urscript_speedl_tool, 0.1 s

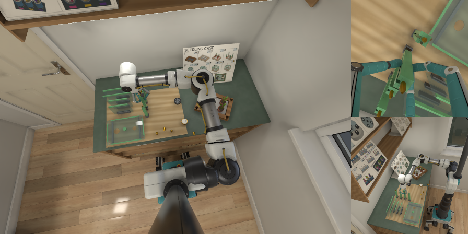R -239 865 461, 0 100 0, -99 0 -16, 11, tips 0 -22 198, 4 5 197, -4 5 196. Base. Camera 1030, 0 93 36, 100 0 0

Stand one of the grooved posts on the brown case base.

speedl(in_tool([-0.015, -0.094, -0.036, -0.01, 0.00, 0.31]), a=5)
rq_move(255)
set_thumb([0.000, 0.000, 0.000])
set_index([0.000, 0.000, 0.000])
set_middle([0.000, 0.000, 0.000])
set_base([0.000, 0.000, 0.00])
